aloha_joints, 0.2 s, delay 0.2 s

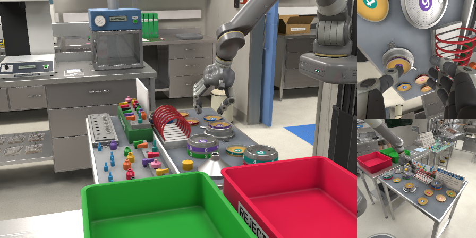R joints -48 40 -33 108 -9 40 22, 596 106 133, 17 -30 -94, 96 -17 23, 58, tips 0 -43 176, 30 38 178, 0 39 178, -30 38 178. Torso joints 884. Base. Camera 962 1497 539, -17 -94 -30, -98 18 -1
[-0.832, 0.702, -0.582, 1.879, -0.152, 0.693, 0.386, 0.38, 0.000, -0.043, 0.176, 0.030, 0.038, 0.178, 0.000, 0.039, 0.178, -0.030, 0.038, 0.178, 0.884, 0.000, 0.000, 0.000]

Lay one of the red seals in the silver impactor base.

[-1.043, 0.976, -0.752, 1.610, -0.308, 0.887, 0.593, 0.17, 0.000, -0.024, 0.176, 0.030, 0.026, 0.178, 0.000, 0.025, 0.178, -0.030, 0.026, 0.178, 0.884, 0.000, 0.000, 0.000]
